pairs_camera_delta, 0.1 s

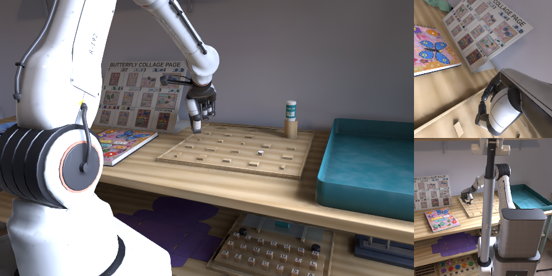R -40 -19 1090, 5 95 31, -12 -30 95, 0, tips 24 50 155, 26 81 157, 9 63 96, -14 58 85, -31 57 77. Base. Camera 353, -4 -95 -31

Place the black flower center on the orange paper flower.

position x=-40 y=-16 z=+10 rotation rx=-0.1 ry=-0.4 rz=-0.2 grip=-1 thumb thumb_x=+1 thumb_y=+2 thumb_z=-1 index index_x=+0 index_y=-3 index_z=-1 middle middle_x=+0 middle_y=-1 middle_z=+1 ring ring_x=+0 ring_y=+0 ring_z=+0 little little_x=+1 little_y=+0 little_z=+1 | base forward=+0 left=+0 turn_left=+0.0
